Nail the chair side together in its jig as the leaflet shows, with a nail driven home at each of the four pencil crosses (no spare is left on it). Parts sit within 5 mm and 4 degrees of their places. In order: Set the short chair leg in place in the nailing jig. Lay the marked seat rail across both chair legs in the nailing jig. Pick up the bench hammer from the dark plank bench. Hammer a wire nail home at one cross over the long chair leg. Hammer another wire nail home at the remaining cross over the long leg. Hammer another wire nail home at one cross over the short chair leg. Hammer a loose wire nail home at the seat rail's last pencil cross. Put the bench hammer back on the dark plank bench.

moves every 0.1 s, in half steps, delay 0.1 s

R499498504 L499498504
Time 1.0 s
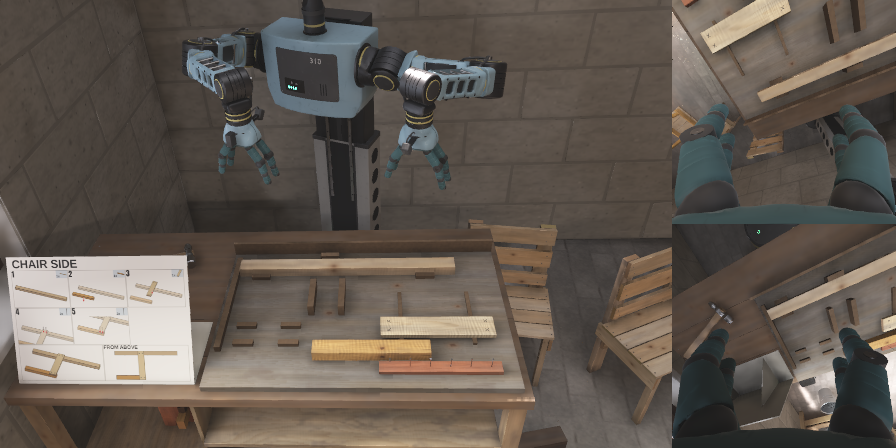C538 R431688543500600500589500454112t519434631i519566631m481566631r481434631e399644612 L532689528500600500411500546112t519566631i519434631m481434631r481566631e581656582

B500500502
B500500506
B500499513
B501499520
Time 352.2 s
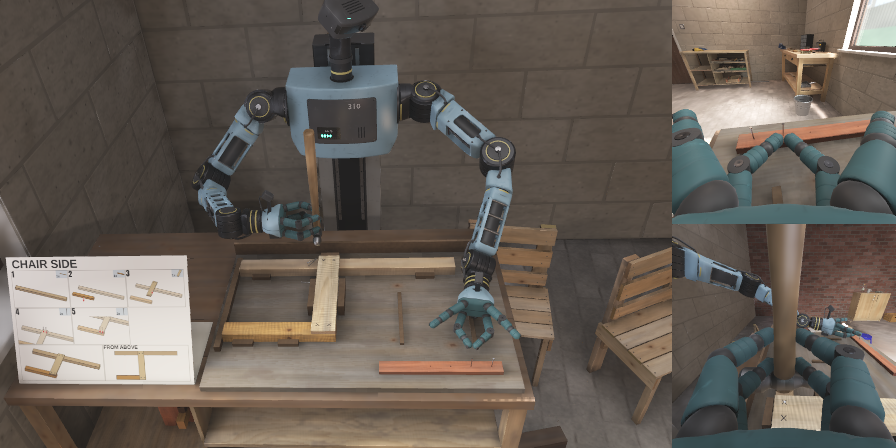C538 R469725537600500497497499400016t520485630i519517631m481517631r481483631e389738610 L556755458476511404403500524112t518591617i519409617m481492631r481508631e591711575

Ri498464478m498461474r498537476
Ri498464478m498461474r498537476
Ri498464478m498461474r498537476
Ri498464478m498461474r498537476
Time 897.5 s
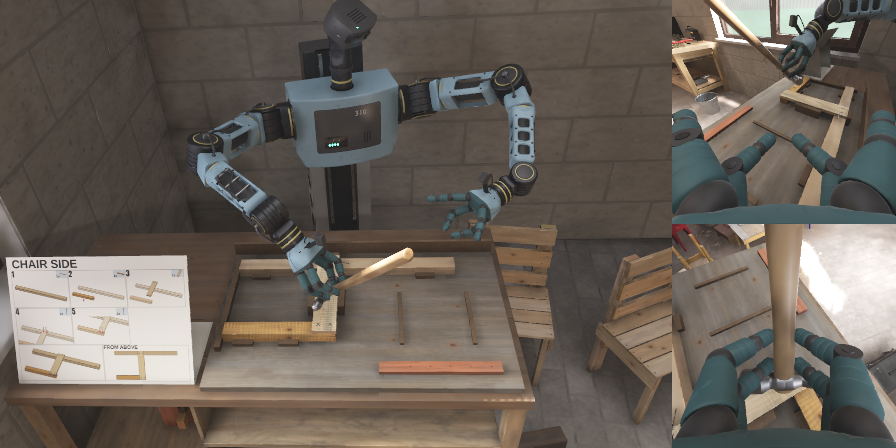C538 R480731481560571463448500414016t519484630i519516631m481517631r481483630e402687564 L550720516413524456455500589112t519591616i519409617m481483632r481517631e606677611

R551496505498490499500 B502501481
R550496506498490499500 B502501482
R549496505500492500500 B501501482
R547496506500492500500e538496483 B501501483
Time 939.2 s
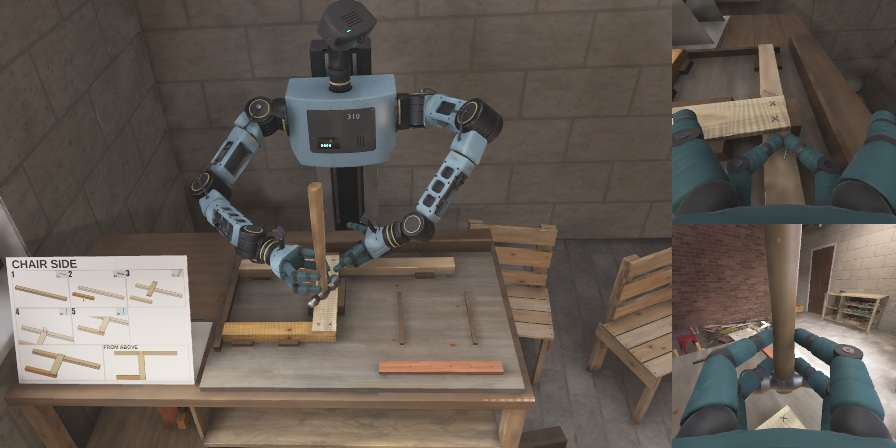C538 R473723481577500436436500423016t518484630i519516631m481517631r481483630e394729584 L486754539415547522525500597112t519591616i519409617m481493630r481506630e574678568

L500502506
L500502503
hold
hold
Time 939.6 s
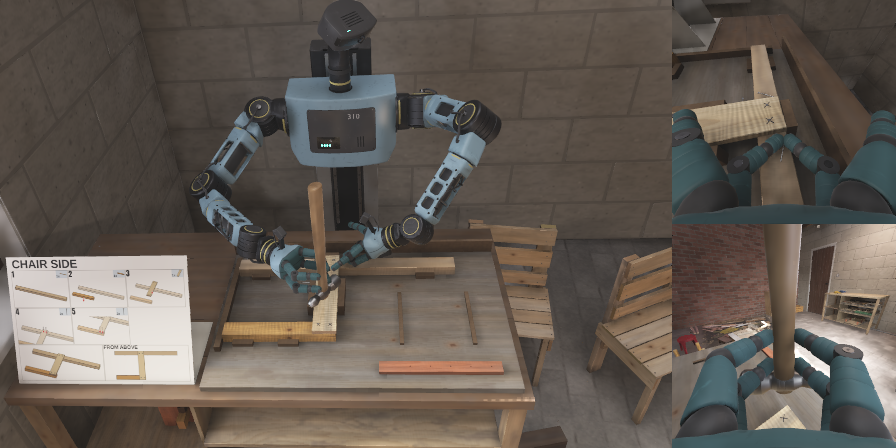C538 R473723481577500436436500423016t518484630i519516631m481517631r481483630e394729584 L486755540415547524527500596112t519591616i519409617m481493630r481507630e574679568

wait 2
L500500503
hold
L500502503
L500502503
L500502503500498500500
L500500503500492500500
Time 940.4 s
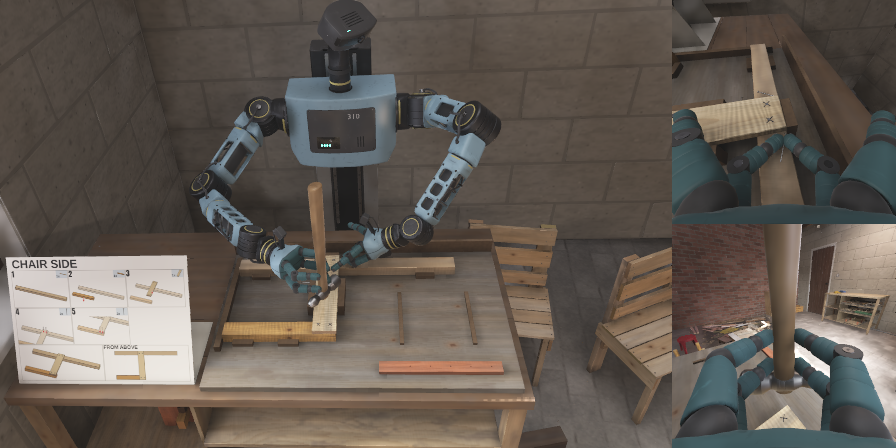C538 R473723481577500436436500423016t518484630i519516631m481517631r481483630e394729584 L486756540415547524527500596112t519591616i519409617m481493630r481507630e574679568

L502500501500486500500
L502498501500484500500
L502498501500482500500
L502498501500482500500
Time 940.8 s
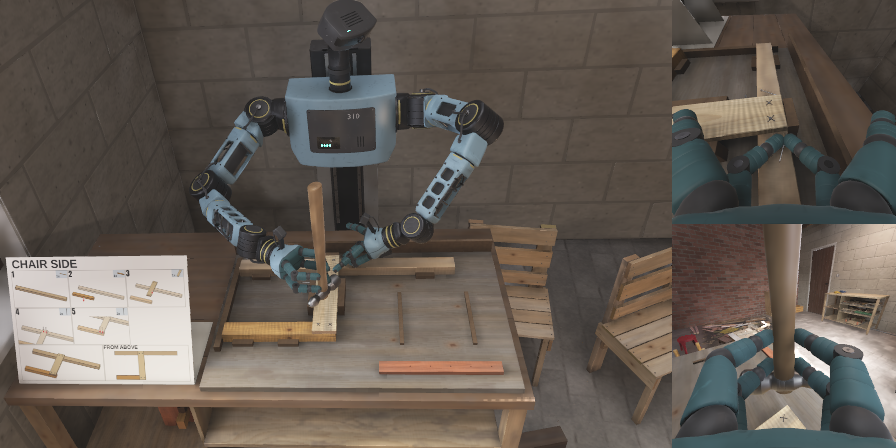C538 R473723481577500436436500423016t518484630i519516631m481517631r481483630e394729584 L486756540413547518521500598112t519591616i519409617m481493630r481507630e576679569

L502498501500482500500
L500498500498482499500
L500498500498480499500
L499500502500480500500r500494498
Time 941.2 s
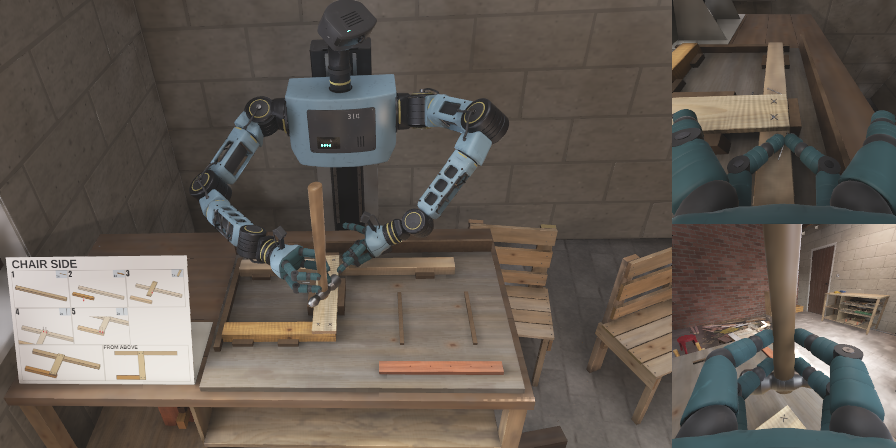C538 R473723481577500436436500423016t518484630i519516631m481517631r481483630e394729584 L486756539412547509510500600112t519591616i519409617m481494629r481508631e580679570

L502500501500482500500r500491496
L500500503500482500500m500501500
L500500503500482500500
L500498503500482500500r500497498
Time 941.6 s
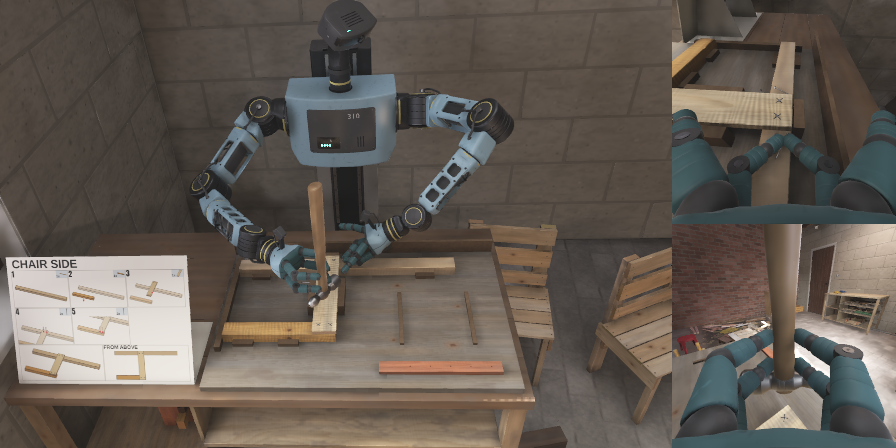C538 R473723481577500436436500423016t518484630i519516631m481517631r481483630e394729584 L486756539412547498498500600112t519591616i519409617m481493630r481506630e584681572

L500498503500482500500r500498499
L500500503499482502500r500499499
L500500503499480502500
L500498503500482500500m500503499
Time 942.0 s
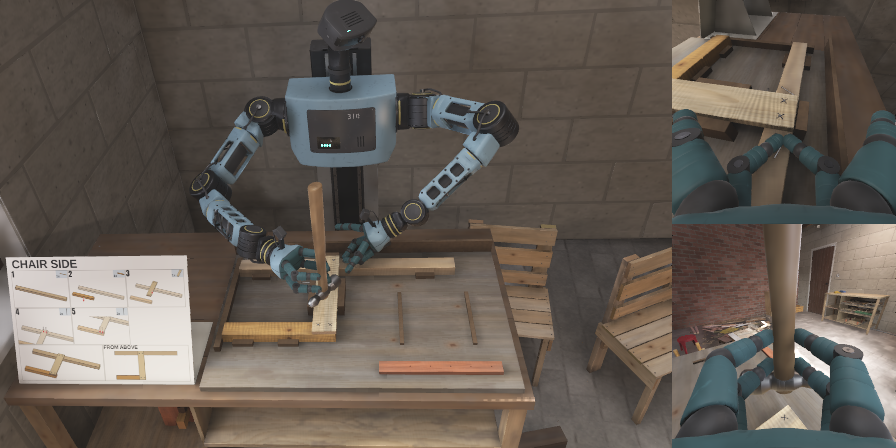C538 R473723481577500436436500423016t518484630i519516631m481517631r481483630e394729584 L486756538413547487485500599112t519591616i519409617m481493630r481506630e590686575

L500498503500482500500m500504498
L500498503500482500500
L500500503500482500500m500503499
L500500503500482500500m500502499
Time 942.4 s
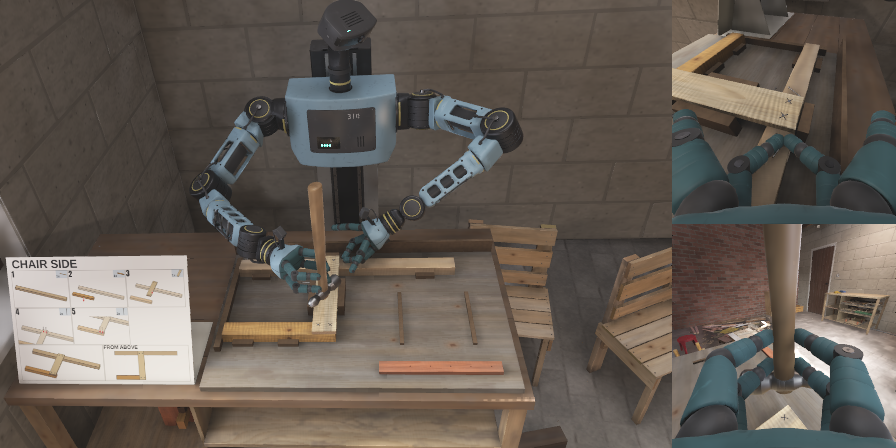C538 R473723481577500436436500423016t518484630i519516631m481517631r481483630e394729584 L486756538415547477474500596112t519591616i519409617m481494629r481507630e595693578

L500500503500482500500
L500500503500480500500e521566521
L502500501499480502500m500503499
L503500503499482502500m500502500
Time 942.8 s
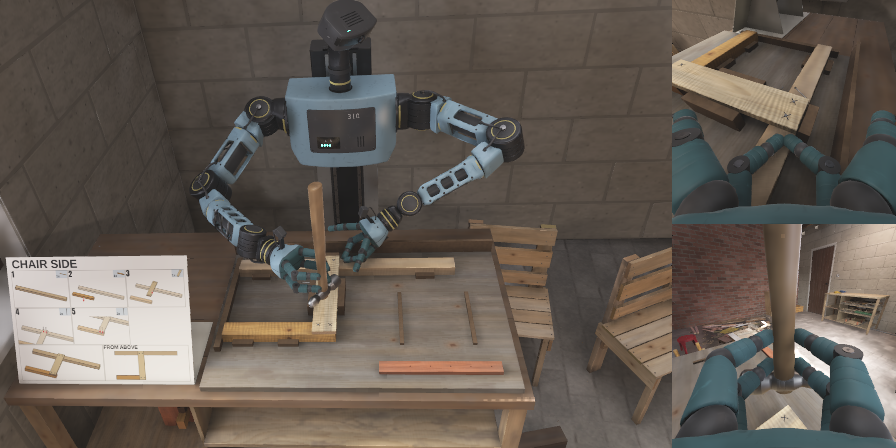C538 R473723481577500436436500423016t518484630i519516631m481517631r481483630e394729584 L486756538418547467463500593112t519591616i519409617m481494629r481507629e599704581

L502500501499482502500m500503499
L500500503500482500500m500503499
L500500503500480500500m500504498e501544511
L500500503500480500500m500506498
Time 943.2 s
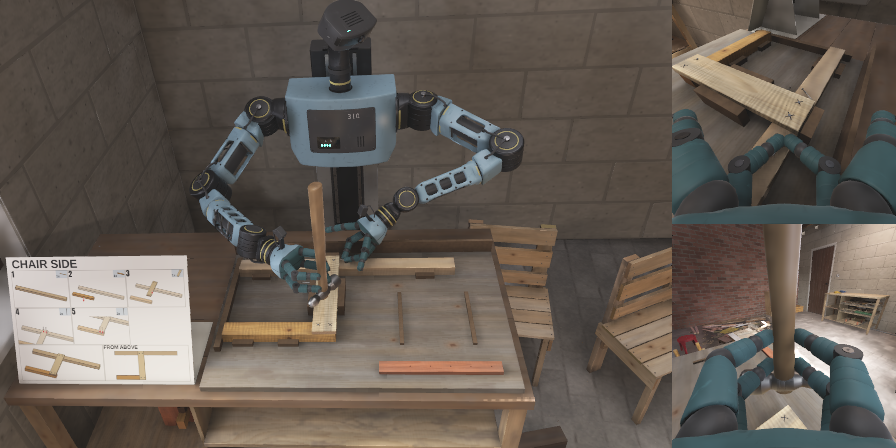C538 R473723481577500436436500423016t518484630i519516631m481517631r481483630e394729584 L486756538422547459454500589112t519591616i519409617m481494630r481507630e600710583

L502500501500480500500m500505498e497542510
L499500502500482500500m500503498r500496499
L499500502499482502500m500501499
L496498502499482502500r500495499e488550511
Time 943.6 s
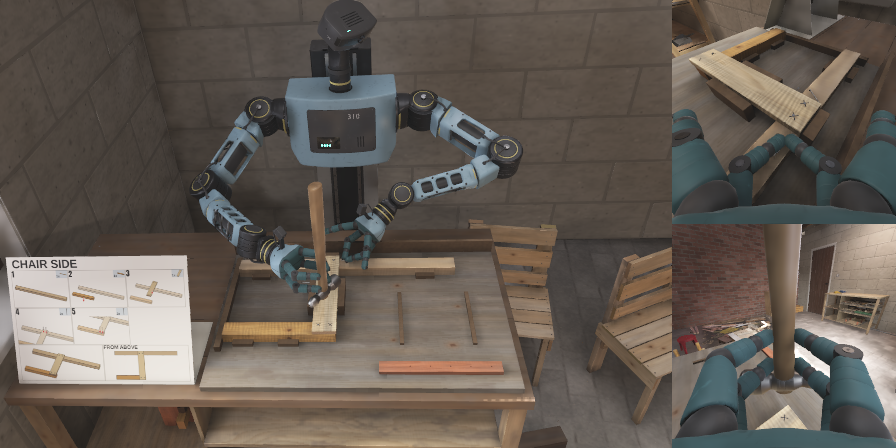C538 R473723481577500436436500423016t518484630i519516631m481517631r481483630e394729584 L487756538428548450443500582112t519591616i519409617m481495629r481508630e599717585

L496498502499482502500e485574524
L490496505497484500500e473606540
L497498503497482500500r500497499e463630565
L499496504499484502500m500502499r500498499e445638582
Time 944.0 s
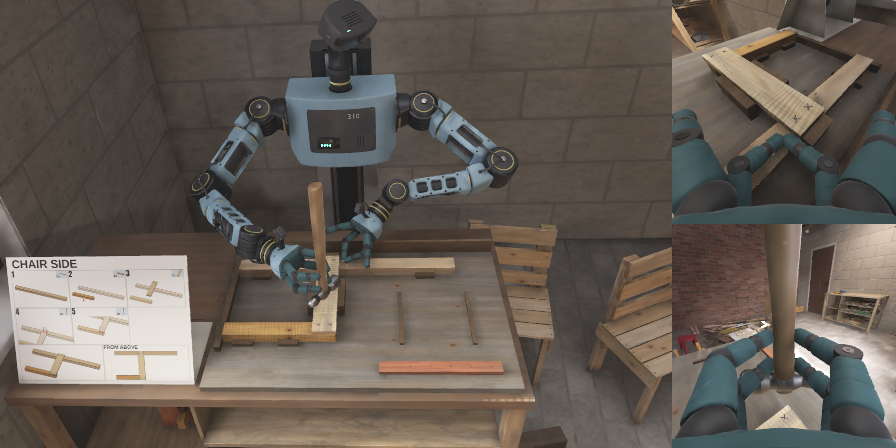C538 R473723481577500436436500423016t518484630i519516631m481517631r481483630e394729584 L486755537433547443435500576112t519591616i519409617m481493630r481506630e597728589

L504500501500486500500e432634597
L502498501500490500500e413624605
L506502500500492500500e397610612
L506502500e397586602
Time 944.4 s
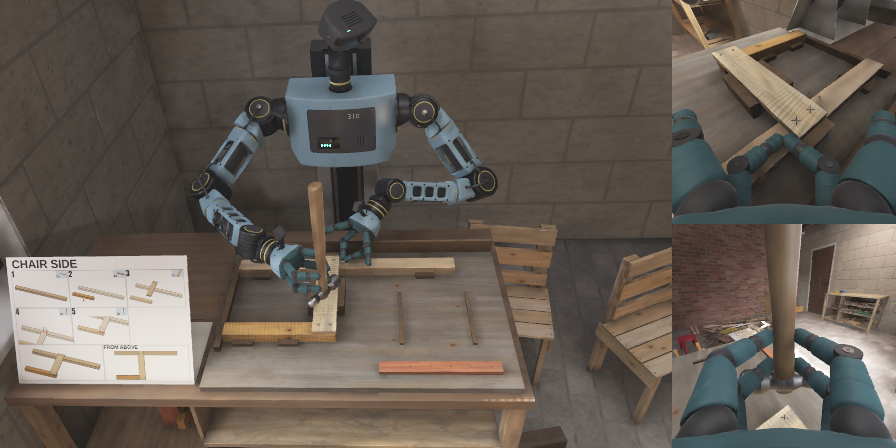C538 R473723481577500436436500423016t518484630i519516631m481517631r481483630e394729584 L486755537438547437429500570112t519591616i519409617m481493630r481506630e581756609

L506504500498494499500e407560584
Le437534552
L502500501r500498499
Lr500497498
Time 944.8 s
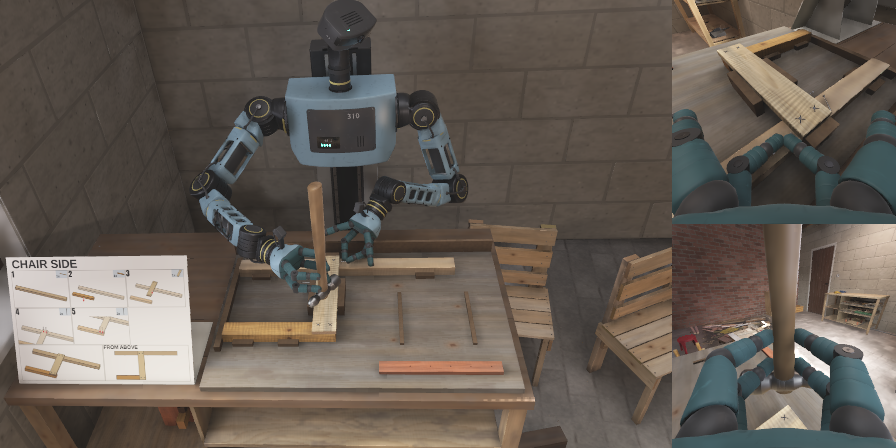C538 R473723482577500436436500423016t518484630i519516631m481517631r481483630e395729584 L487756537440547436427500568112t519591616i519409617m481493630r481507630e569764620

Lr500495497
Lr500492497
Lm500503499r500491496
Lm500505499r500495498
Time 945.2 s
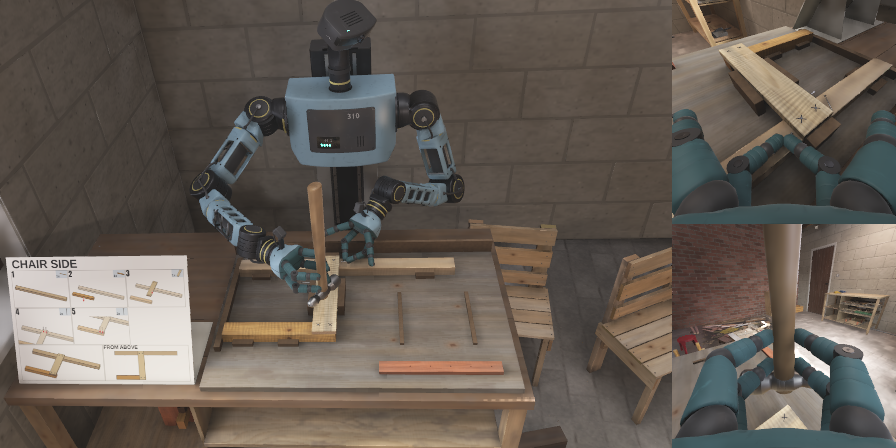C538 R473723481577500436436500423016t518484630i519516631m481517631r481483630e395729584 L487756537440547435427500568112t519591616i519409617m481493629r481506629e569764620

Lm500507499r500499500
Lm500509498r500501500
Lm500509497
Lm500510496
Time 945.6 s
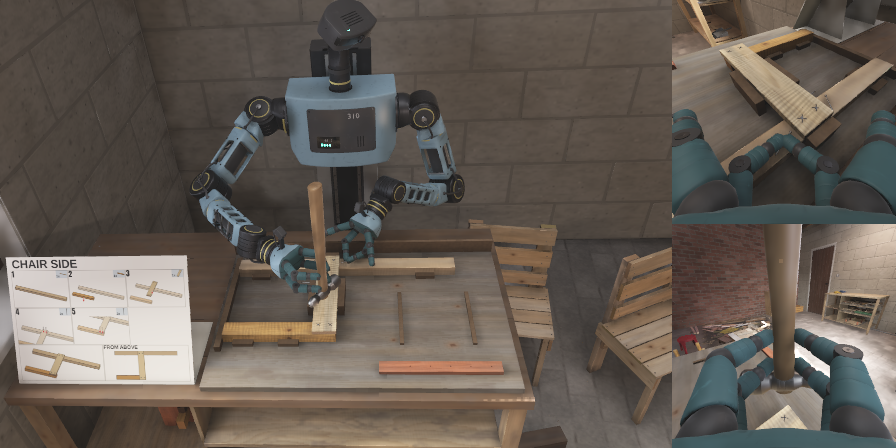C538 R473723481577500436436500423016t518484630i519516631m481517631r481483630e395729584 L487756537440547435427501568112t519591616i519409617m481495630r481506629e569764620

Lm500508495
Lm500505496
Lm500501498
Lm500500499
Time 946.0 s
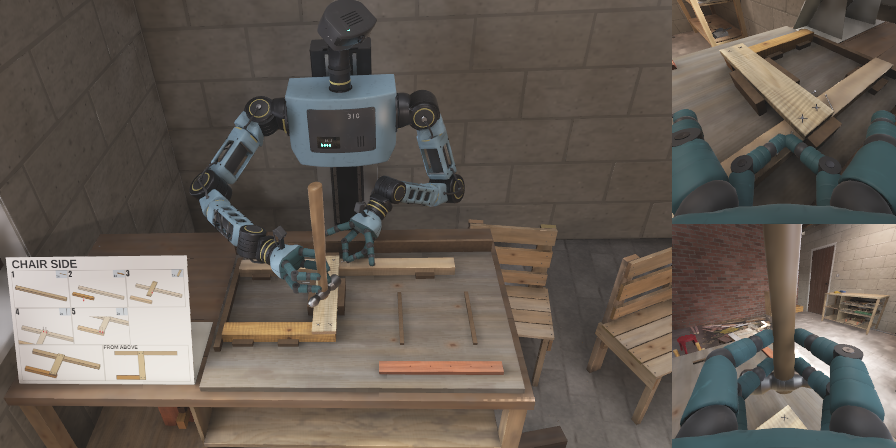C538 R473723481577500436436500423016t518484630i519516631m481517631r481483630e395729584 L487756537440547435427501568112t519591616i519409617m481497629r481507629e569764620

L497498503m500499500r500497500
L497496503r500495499
L497494503r500494499
L497492503r500493499
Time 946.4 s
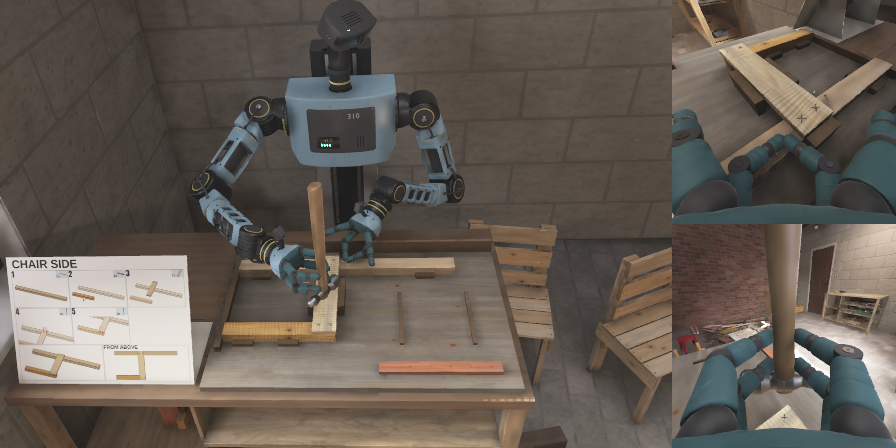C538 R473723481577500436436500423016t518484630i519516631m481517631r481483630e394729584 L487756537440548435427500568112t519591616i519409617m481494629r481506630e569764620

L497490503500502500500r500497499
L499490502504504498500r500499499
L499490502507508495500
L502490501511510491500r500499499
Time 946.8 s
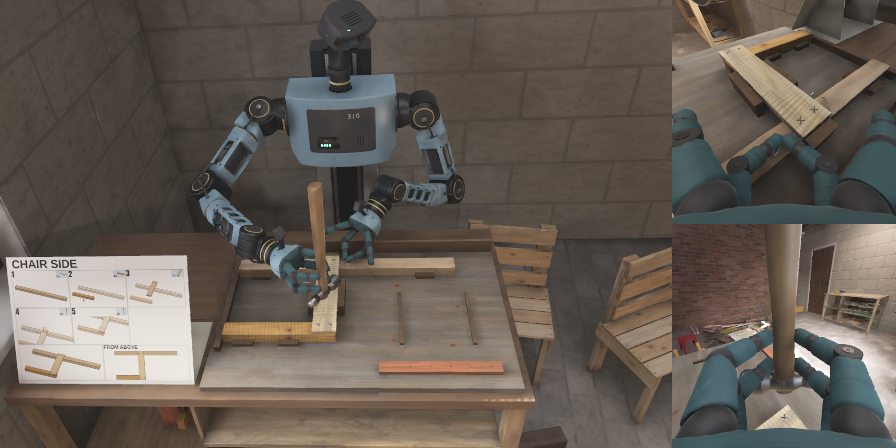C538 R473723481577500436436500423016t518484630i519516631m481517631r481483630e394729584 L487754537440548436427500569112t519591616i519409617m481492630r481505630e569764619

L502490501510512488500
L502492501512512486500
L500492503510512488500
L500492503509510489500
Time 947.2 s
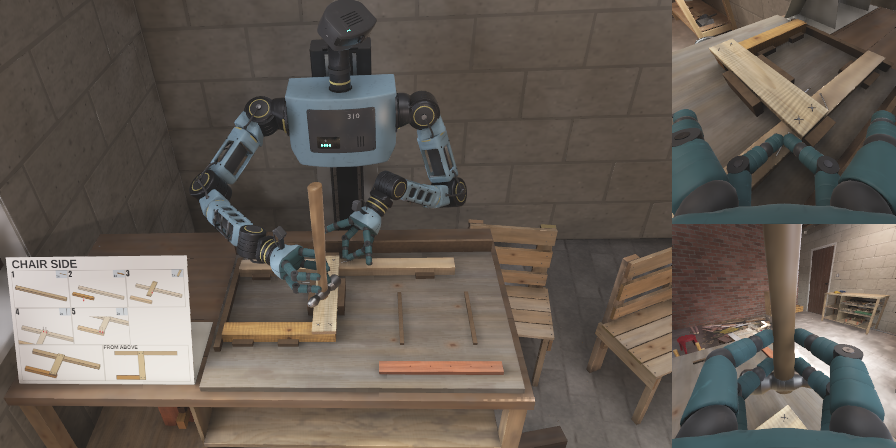C538 R473723481577500436436500423016t518484630i519516631m481517631r481483630e394729584 L487753537439556444432500573112t519591616i519409617m481493630r481506630e569762612

hold
hold
hold
hold
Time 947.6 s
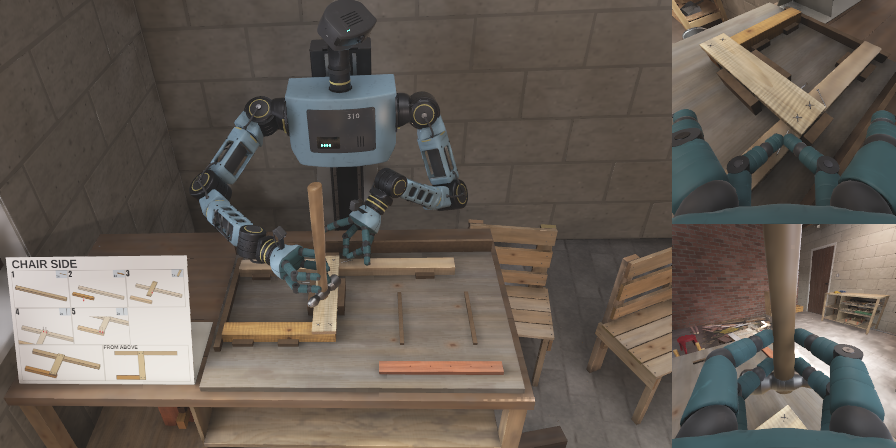C538 R473723481577500436436500423016t518484630i519516631m481517631r481483630e394729584 L487753537440561449435500576112t519591616i519409617m481493630r481506630e569761607

Le519490484
Le556462459
Le586434437
L502498501e594410427
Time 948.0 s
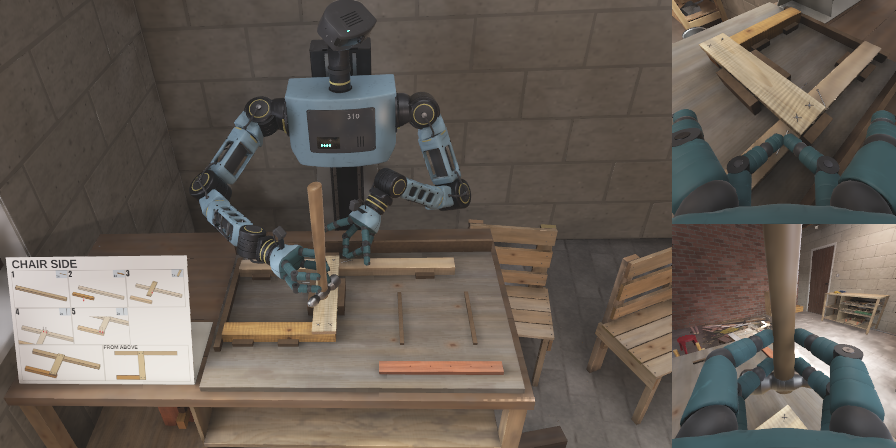C538 R473723481577500436436500423016t518484630i519516631m481517631r481483630e394729584 L487753537440561449435500576112t519591616i519409617m481493630r481506630e576756601

Le584400430
Rt501523489i499463476m499462474r499537476 L503500503502502501500e572394435
Ri499463476m499462474r499537476 L503500503e558392442
Ri499463476m499462474r499537476 Le546392447
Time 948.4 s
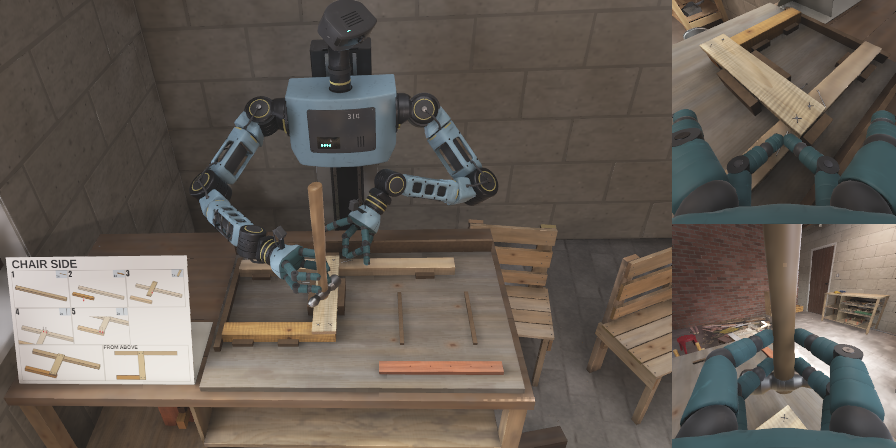C538 R473723481577500436436500423016t518484630i519516631m481517630r481483630e394729584 L487753537440561449435500576112t519591616i519409617m481493630r481506630e590738590

Ri499463476m499463475r499537476 Le533392452
Le521396457
Ri499463476m499462475r499537476 Le513402464
Le505404467
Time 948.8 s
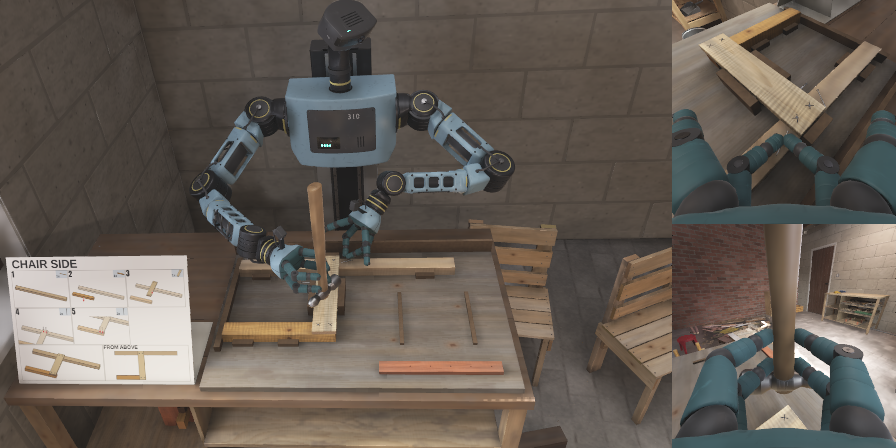C538 R473723481577500436436500423016t519484630i519516631m481517630r481483630e394729584 L487753537439561449436500576112t519591616i519409617m481493630r481506630e595720582

Le498402469
Ri499463476m499463475r499537476 Le491398471
Le484398473
Le477400478
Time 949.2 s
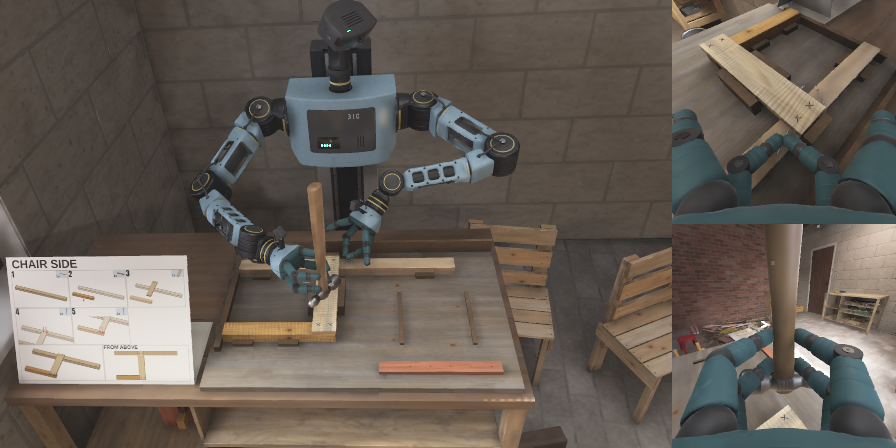C538 R473723481577500436436500423016t519484630i519516631m481517630r481483630e394729584 L487753537439561449436500577112t519591616i519409617m481493630r481506630e594703577

Le472396481
Le459398483
Le465418489
hold
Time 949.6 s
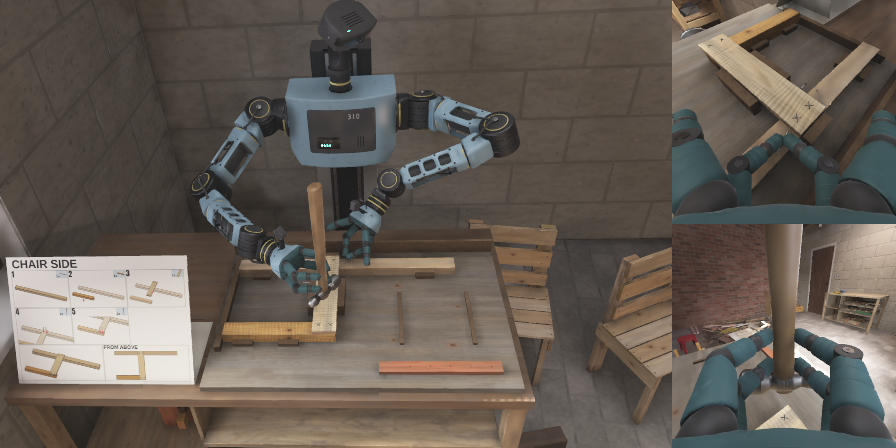C538 R473723481577500436436500423016t519484630i519516631m481517630r481483630e394729584 L487753537439561449436499577112t519591616i519409617m481493630r481506630e590690575

hold
hold
hold
hold
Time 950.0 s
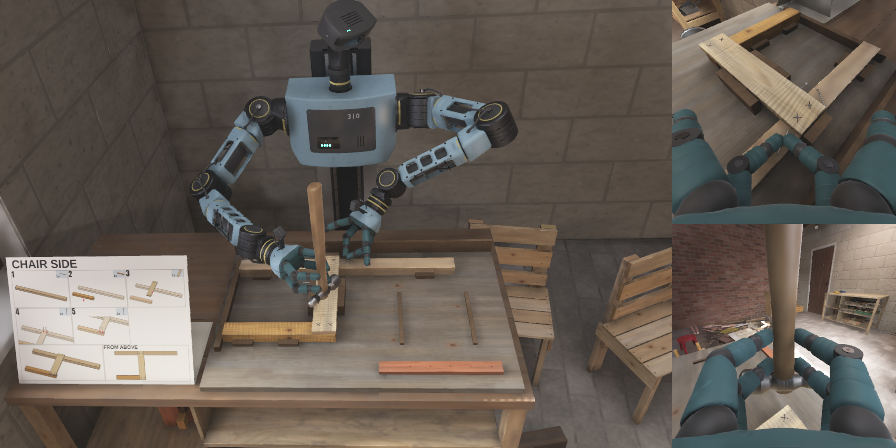C538 R473723481577500436436500423016t519484630i519516631m481517630r481483630e394729584 L487753537439561449436500577112t519591616i519409617m481493630r481506630e588684574

L502500501503502497500
L500502500505506491500e491484498
L500502500508508488500
L500504500510512485500e481472497
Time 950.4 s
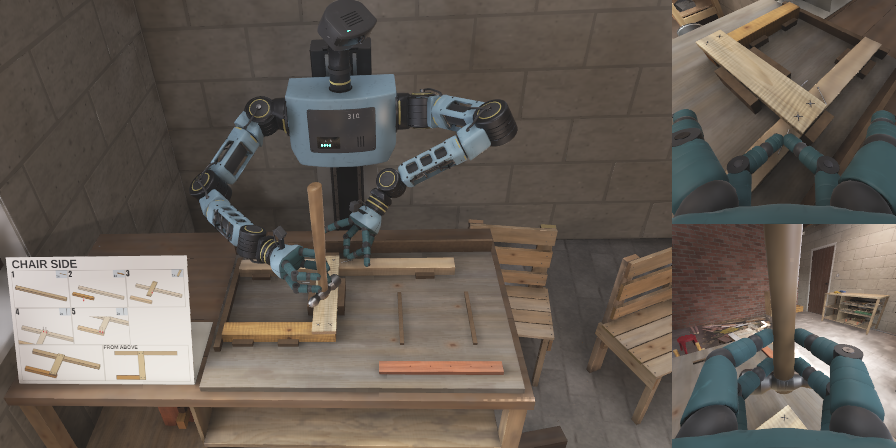C538 R473723481577500436436500423016t519484630i519516631m481517630r481483630e394729584 L487753537440565453438500578112t519591616i519409617m481493630r481506630e586681574

L501504498510512485500
L502506501508510488500e481474497
L502504501505506494500e487488497
L500506503e498506496
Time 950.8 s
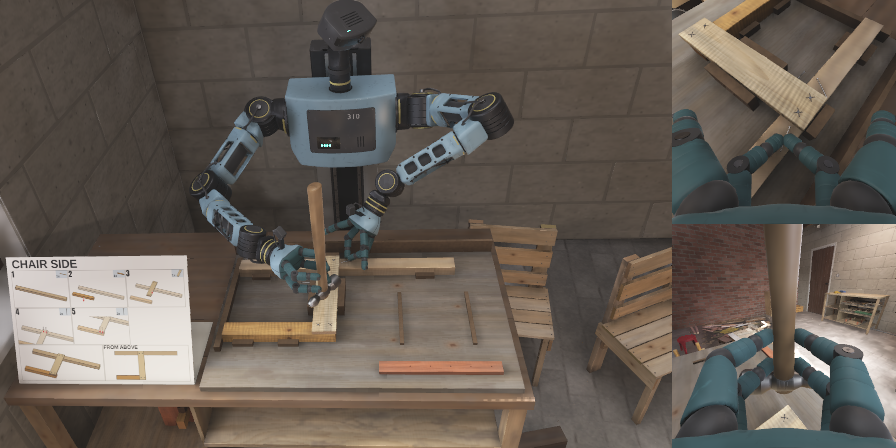C538 R473723481577500436436500423016t519484630i519516631m481517630r481483630e394729584 L487755537443571459443500582112t519591616i519409617m481493630r481506630e584677574

Le503514497
L502504501
Le504512498
hold
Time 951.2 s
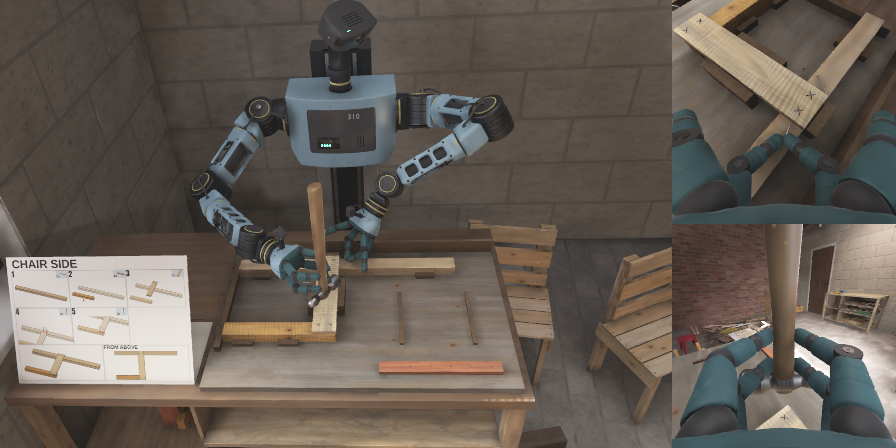C538 R473723481577500436436500423016t519484630i519516631m481517630r481483630e394729584 L487756536443572461443500582112t519591616i519409617m481493630r481506630e584679573

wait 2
L500500503
hold
L500502503
hold
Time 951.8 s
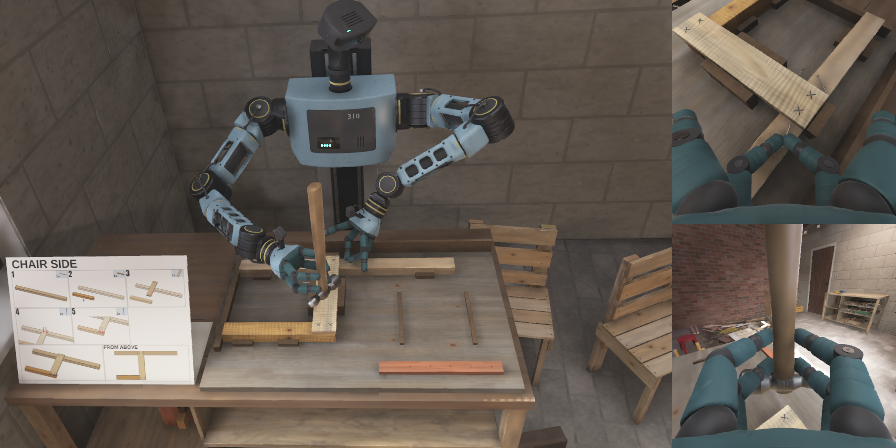C538 R473723481577500436436500423016t519484630i519516631m481517630r481483630e394729584 L487756536443572461443500582112t519591616i519409617m481493630r481506630e585680573

L500502503
Lr500498499
Lr500497498
Lr500496497
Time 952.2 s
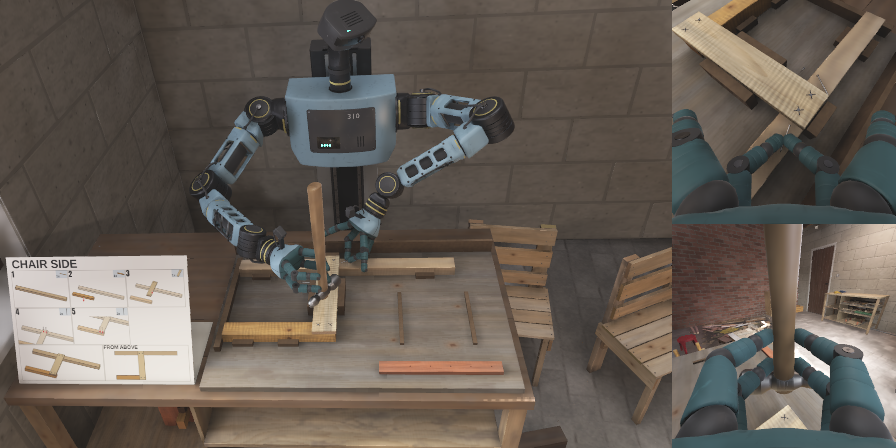C538 R473723481577500436436500423016t519484630i519516631m481517630r481483630e394729584 L487756537443572461443500582112t519591616i519409617m481493630r481506630e585680573

Lr500494496
Lm500504499r500497498
Lm500506499r500498500
Lm500508498r500499500
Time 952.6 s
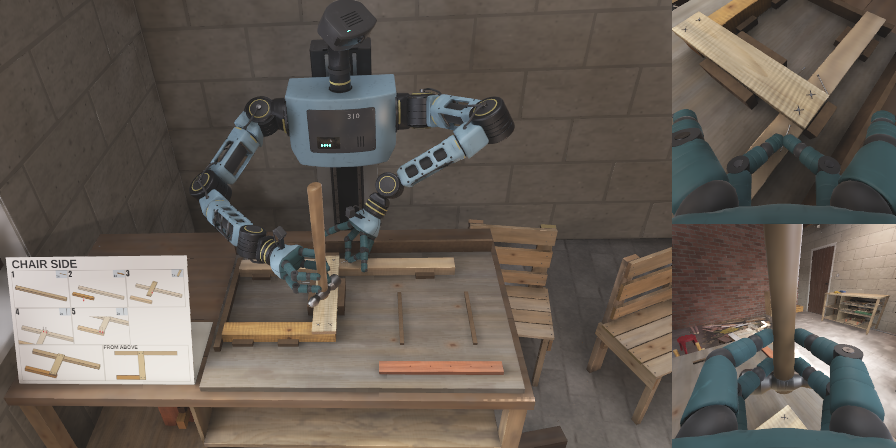C538 R473723481577500436436500423016t519484630i519516631m481517630r481483630e394729584 L487756536443572460443500582112t519591616i519409617m481493630r481506629e585680573

L502500504500496500500m500510497
L500500503500492500500m500510495
L499502504500486500500m500505497
L499502504500484500500m500502499
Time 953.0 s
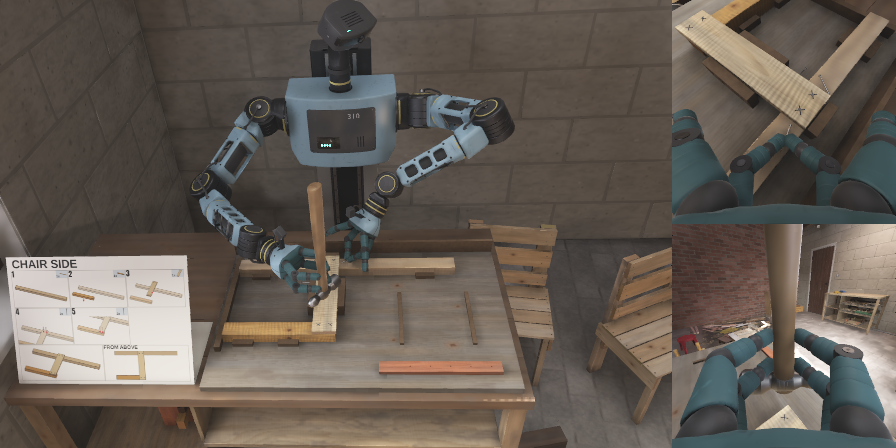C538 R473723481577500436436500423016t519484630i519516631m481517630r481483630e394729584 L488756536444572459441500581112t519591616i519409617m481496630r481508630e585681573

L500500506500482500500m500500499
L502500504500482500500r500496499
L500500503500482500500r500497499
L500500503500480500500r500496499
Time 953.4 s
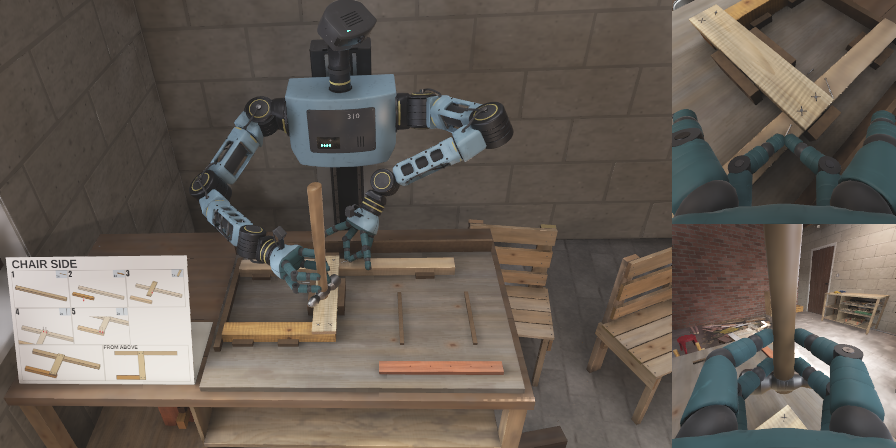C538 R473723481577500436436500423016t519484630i519516631m481517630r481483630e394729584 L488756537449572453432500574112t519591616i519409617m481494630r481507630e584683572

L500500503500480500500r500494498
L500500503500482500500
L500500503500482500500
L500500503500482500500r500497499
